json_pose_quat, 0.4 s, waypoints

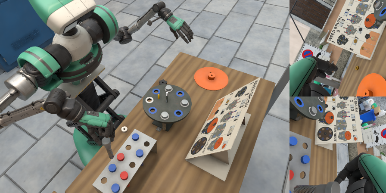R 467 -310 314, 34 -28 -90, 63 78 -1, 15, tips 15 25 124, 15 66 125, 7 45 63, -10 42 56, -22 41 51. L 419 450 253, 47 17 -87, -80 51 -33, 96, tips 15 12 123, 21 -106 124, 4 -106 125, -13 -107 122, -28 -104 102. Base. Camera 805 -538 966, -37 54 -76, 86 51 -5
{"right": {"position": [0.467, -0.310, 0.314], "rotation": [0.213, 0.324, 0.918, -0.080], "gripper": 0.015, "thumb": [0.015, 0.025, 0.124], "index": [0.015, 0.066, 0.125], "middle": [0.007, 0.045, 0.063], "ring": [-0.010, 0.042, 0.056], "little": [-0.022, 0.041, 0.051]}, "left": {"position": [0.419, 0.450, 0.253], "rotation": [0.255, -0.494, 0.830, -0.046], "gripper": 0.096, "thumb": [0.015, 0.012, 0.123], "index": [0.021, -0.106, 0.124], "middle": [0.004, -0.106, 0.125], "ring": [-0.013, -0.107, 0.122], "little": [-0.028, -0.104, 0.102]}, "base": [0.000, 0.000, 0.000]}

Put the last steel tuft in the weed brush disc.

{"right": {"position": [0.457, -0.207, 0.311], "rotation": [0.217, 0.258, 0.939, -0.062], "gripper": 0.001, "thumb": [0.015, 0.039, 0.120], "index": [0.017, 0.052, 0.122], "ring": [-0.010, 0.044, 0.055], "little": [-0.021, 0.041, 0.051]}}
